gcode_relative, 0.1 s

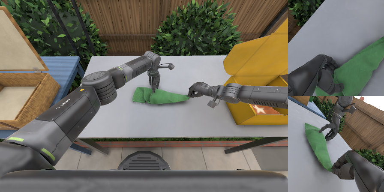R 470 -288 57, 17 13 -98, 77 60 21, 0, tips 13 45 124, 21 53 126, 3 52 126, -13 47 122, -28 49 109. L 536 -74 43, -49 6 -87, -82 30 48, 56, tips 15 -12 124, 21 -82 126, 4 -83 125, -12 -83 122, -28 -85 110. Base. Head 0 54. Camera 73 -3 631, 57 0 -82, 0 -100 0

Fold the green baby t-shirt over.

T2 G91 G1 X-3.0 Y0.4 Z-0.1 A0.0 B0.0 C0.0 S56.3
